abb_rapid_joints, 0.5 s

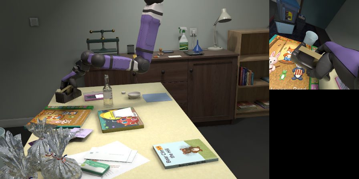R joints -24 9 102 70 -64 -17, 488 61 107, 9 14 -99, 85 -52 0, 52, tips 15 13 123, 21 80 123, 4 80 123, -12 80 120, -28 87 105. Torso joints 391. Base. Camera 270 1517 541, -9 -95 -28, -99 11 -4
MoveAbsJ [-23.6,8.9,102.0,70.3,-63.7,-16.7], vmax, fine, tool0;
g_MoveTo 51.8;
Set_thumb [14.7,13.1,122.6];
Set_index [20.9,79.8,122.9];
Set_middle [4.3,79.9,122.6];
Set_ring [-12.1,79.9,119.6];
Set_little [-27.9,86.6,105.1];
Set_torso [390.6];
Set_base [0.0,0.0,0.0];

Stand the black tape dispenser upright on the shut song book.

MoveAbsJ [-30.3,17.9,89.5,70.9,-60.8,-10.8], vmax, fine, tool0;
g_MoveTo 37.0;
Set_thumb [16.6,53.1,107.7];
Set_index [19.9,55.4,118.9];
Set_middle [4.8,66.5,119.4];
Set_ring [-11.6,72.9,118.8];
Set_little [-27.9,84.6,106.1];
